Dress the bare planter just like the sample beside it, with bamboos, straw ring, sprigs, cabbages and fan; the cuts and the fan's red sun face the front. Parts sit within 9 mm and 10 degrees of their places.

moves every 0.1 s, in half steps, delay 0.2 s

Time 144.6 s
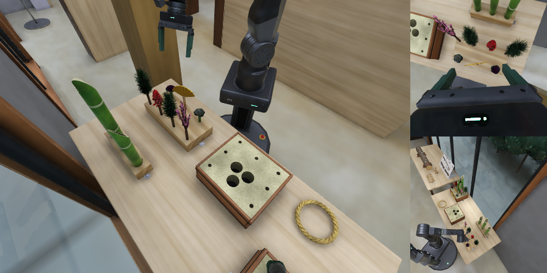C555 R472599417486592463410504544110e562503447

hold
R500500498502496502500
R498502498502490504500
R496502496504482506500
R492504494508474510500
R492504492510468510500
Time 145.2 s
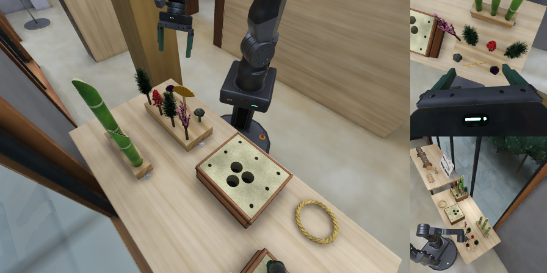C555 R471600417486592464407501538110e561503447

R492504490510466510500
R491504488510466510500
R493504488508464510500
R495504488508462508500
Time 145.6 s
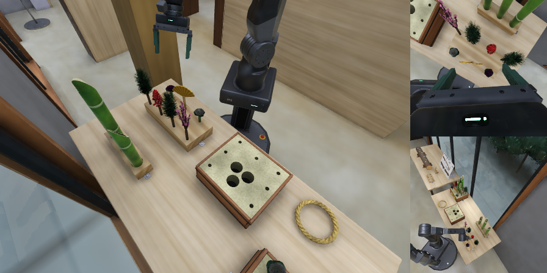C555 R469601415488594468401492514110e558503446

R495504488510464506500
R495504486510464506500
R497504486508464506500
R497504486508464506500
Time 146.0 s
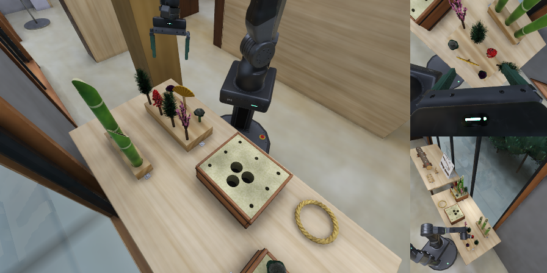C555 R467602413492596472402487486110e554503444

R497504486508462504500
R497502486508462504500
R497502486508464504500
R497504484508464504500
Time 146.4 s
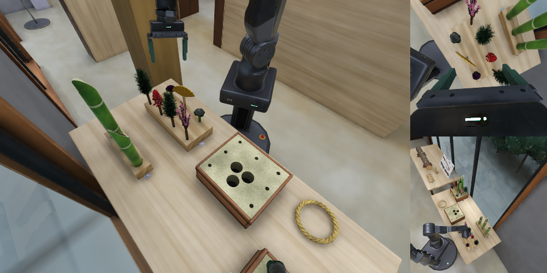C555 R467603410496597476410486458110e550503442

R497504484508462504500
R499502486508462502500
R501502486508462502500
R499502486508464502500
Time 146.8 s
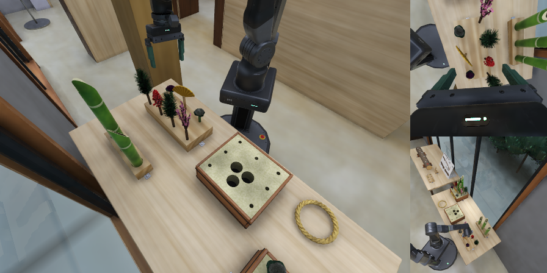C555 R466603407500598482425487435110e546504440

R499502484506464502500
R499502484506462502500
R499502486506462502497
R499500484506462502500
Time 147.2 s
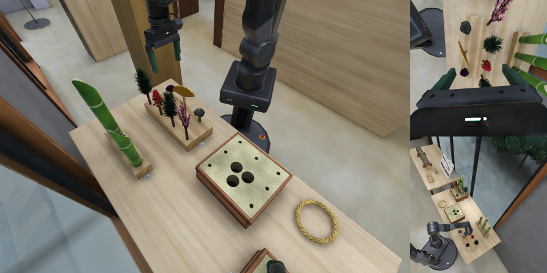C555 R465604403503599487447491416110e543505437

R499502484506462502494
R501502484506462502500
R501500484506462500493
R499500486506464500500
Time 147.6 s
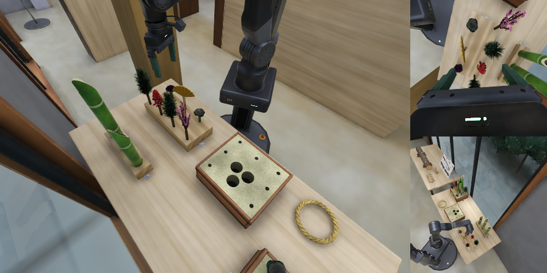C555 R465605400505600493473494404104e540505434

R499502486506464502500
R501500484506462502500
R501498484506462500495
R499500484504462500500
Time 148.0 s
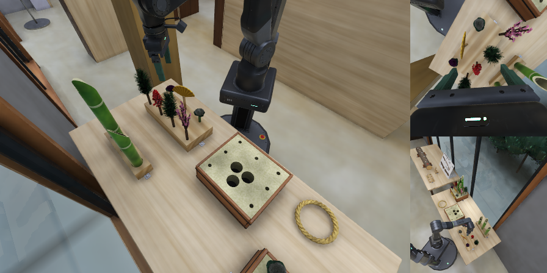C555 R465605397505600499500499400102e538506431

R499502484504462500500
R499500484504462500500
R499500484504462502496
R497500484504462502500
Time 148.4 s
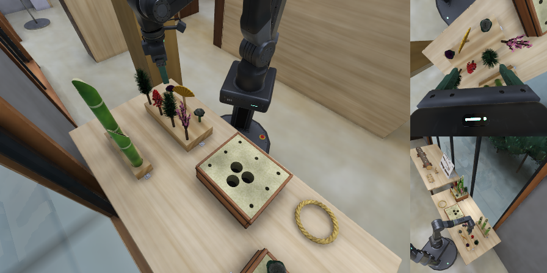C555 R464605393505600504528502404097e536507428

R497500484506462500497
R497500484506462500500
R499500484504462502500
R499500484504462502500
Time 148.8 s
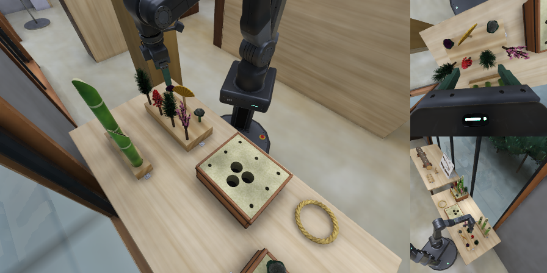C555 R463605390503600509554506416090e535508425

R497500484504464500500
R497500486502472500500
R500500494500488500497
hold
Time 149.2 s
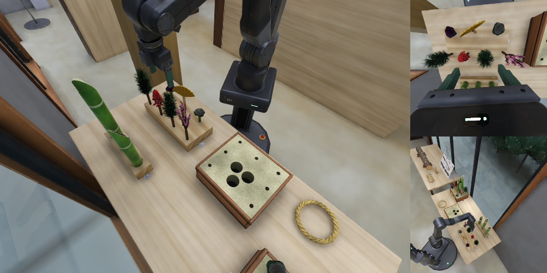C555 R462605386500599512574508433090e534508423

R502498502500500502500
hold
R502498502500500500500
hold
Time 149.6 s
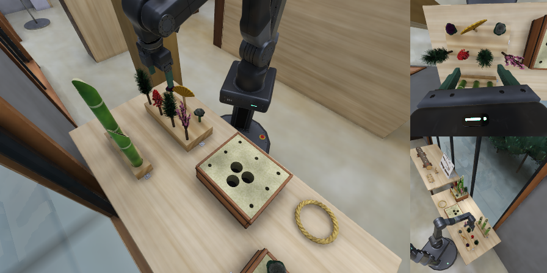C555 R462605386499599512575509434087e534508423

hold
R502500500
hold
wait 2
R504498502
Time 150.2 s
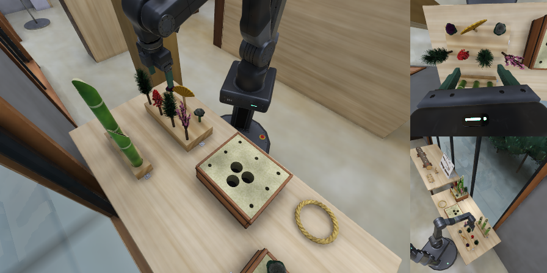C555 R462606386500599512574508434087e534509423

hold
hold
hold
R500498494502484500500
R497500486502468502496
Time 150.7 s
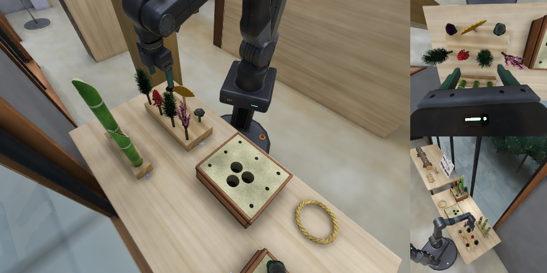C555 R463605386500599512574508434087e534508423

R495500482504462502500
R495500482504462502493
R495502482504462502500
R493502482504462502500
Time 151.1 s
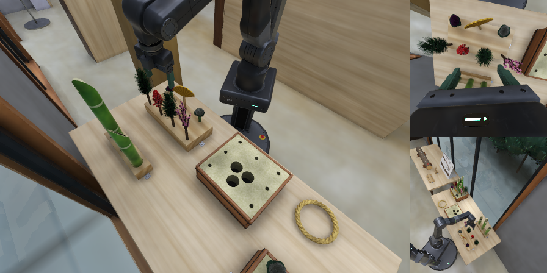C555 R461606383496599514589510455087e534509421

R493502482504462502500
R493502482502462504495
R493500482502462504500
R493500482504462504500
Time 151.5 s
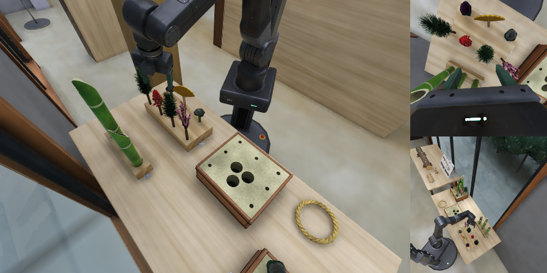C555 R459606379490598515598513482075e533510419

R491502482504462504500
R491502482504462504496
R491502482502462504500
R491502480502462504497
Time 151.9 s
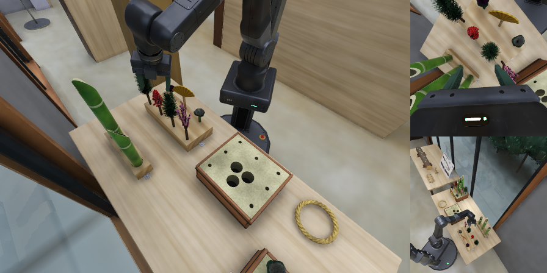C555 R457607375483598514598515511071e533510417

R489502480504462506500
R489502480504462506500
R491502480504462506500
R491502480504464506500
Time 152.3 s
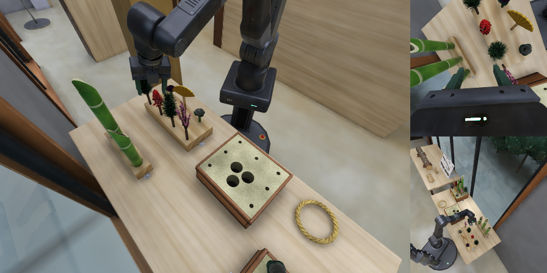C555 R455608370477597511591518538068e533511415

R489502480504464506500
R487502481504462506497
R489502480506462508500
R491502480506462508500
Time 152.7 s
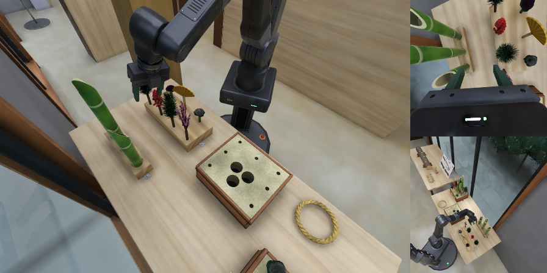C555 R452608366470595507576519562068e533511414

R491502478504462508500
R489504478504464508500
R489504480506464508500
R489502480506464510500
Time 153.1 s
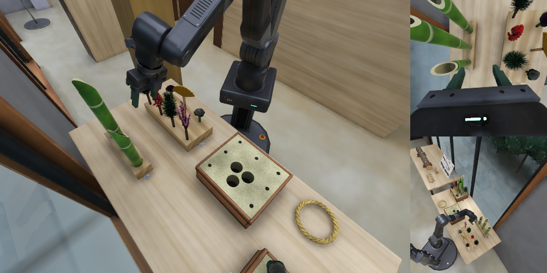C555 R450609361464593502555519581065e532512413

R489502478506464510500
R489502478506462510500
R489502478506462510500
R491502478506464510500
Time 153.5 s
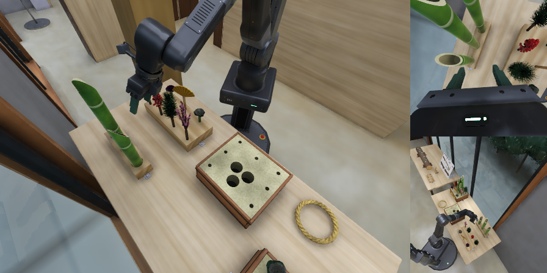C555 R447610356458591496529517594065e532512411

R491504478506464510500
R491504478507464512500
R491504478507464512500
R491504478507464512500
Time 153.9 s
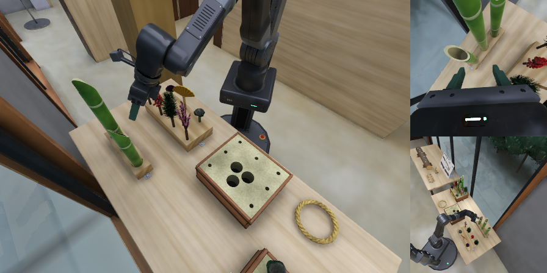C555 R444611351453588489502513599065e531513410

R491504478509466512500
R493506478509466512500
R493506478507466512500
R493506480507470512500
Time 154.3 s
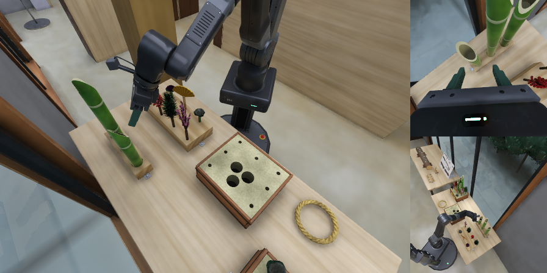C555 R442613346450585482475506597065e530514408

R493506486504478510500
R496508490502486506500
hold
R500500500500498500500
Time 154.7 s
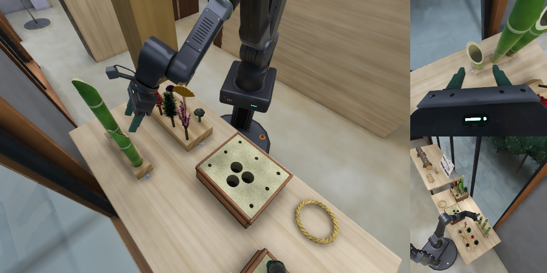C555 R441615342448582476458500591065e528515407

hold
hold
R498504498500506502500
R494514492500510502500
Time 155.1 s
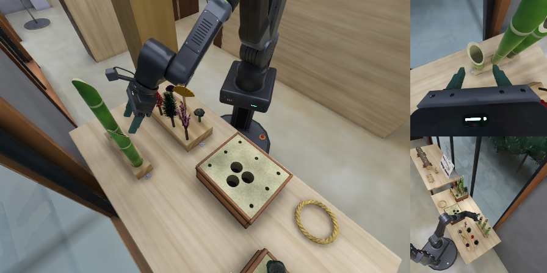C555 R440615342448582476458500591065e528515406

R485528487500514500500
R479538487500518500500
R475544487500516500500
R473544487500510500500
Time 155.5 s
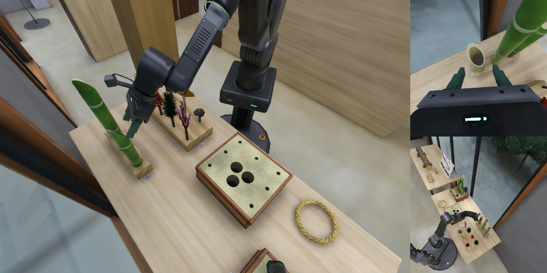C555 R437621340446582481467500594065e524519401

R471544489500506500500
R472542491
R476536495
R484526497
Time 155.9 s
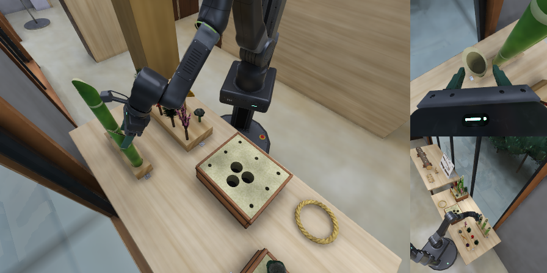C555 R431630337445582485472499596065e517526394

R494512498
hold
hold
R502498502498500500468
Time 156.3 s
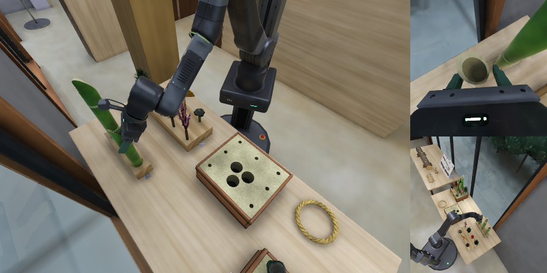C555 R428634336445582484472500596065e514529392

hold
hold
hold
hold
